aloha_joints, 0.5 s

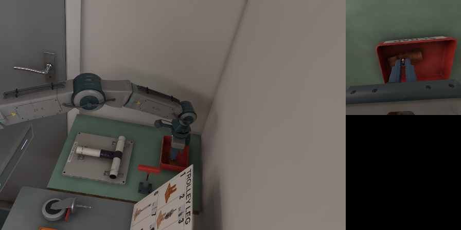R joints -19 67 1 45 -1 68 17, 724 233 41, 0 0 -100, -4 100 0, 9. Torso joints 499. Base. Camera 622 -705 1041, 5 76 -65, 98 10 19
[-0.327, 1.174, 0.025, 0.781, -0.021, 1.185, 0.304, 0.08, 0.499, 0.000, 0.000, 0.000]

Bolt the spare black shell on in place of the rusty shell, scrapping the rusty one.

[-0.327, 1.164, 0.025, 0.770, -0.021, 1.210, 0.304, 0.00, 0.499, 0.000, 0.000, 0.000]
